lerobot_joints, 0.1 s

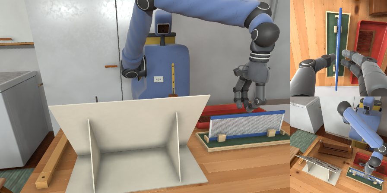R joints 134 -4 -123 80 -64 54 -7, 757 171 1007, -9 -1 -100, -100 1 9, 14, tips 0 -18 174, 15 19 176, -15 18 176. Torso joints 450. Base. Camera 1339 -303 1283, -93 12 -33, 14 99 -2
{"j1.pos": 134.3, "j2.pos": -3.8, "j3.pos": -123.3, "j4.pos": 80.2, "j5.pos": -63.8, "j6.pos": 54.0, "j7.pos": -7.5, "grip.pos": 9, "thumb_x.pos": 0.0, "thumb_y.pos": -18.4, "thumb_z.pos": 173.8, "index_x.pos": 15.2, "index_y.pos": 18.6, "index_z.pos": 176.0, "middle_x.pos": -15.2, "middle_y.pos": 17.7, "middle_z.pos": 176.2, "t1.pos": 450.4, "forward.pos": 0.0, "left.pos": 0.0, "turn_left.pos": 0.0}

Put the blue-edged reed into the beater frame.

{"j1.pos": 132.7, "j2.pos": -4.6, "j3.pos": -122.4, "j4.pos": 80.0, "j5.pos": -63.3, "j6.pos": 52.3, "j7.pos": -5.9, "grip.pos": 8, "thumb_x.pos": 0.0, "thumb_y.pos": -19.1, "thumb_z.pos": 175.1, "index_x.pos": 15.2, "index_y.pos": 18.1, "index_z.pos": 176.6, "middle_x.pos": -15.2, "middle_y.pos": 17.5, "middle_z.pos": 176.2, "t1.pos": 450.5, "forward.pos": 0.0, "left.pos": 0.1, "turn_left.pos": 0.0}
